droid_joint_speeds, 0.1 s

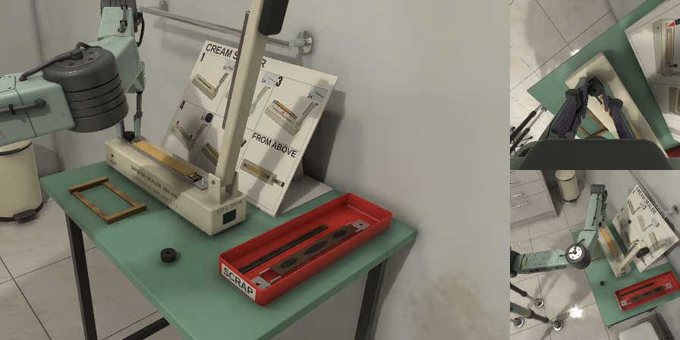R joints 51 100 -83 86 99 -97 5, 784 -71 98, 1 0 -100, 52 -85 0, 23. Torso joints 531. Base. Camera 11 -690 477, 83 33 -44, 39 -92 5

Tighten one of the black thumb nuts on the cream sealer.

[0.00, 0.03, -0.03, -0.01, 0.03, 0.02, 1.94, 0.89, -0.001, 0.000, 0.000, 0.00]
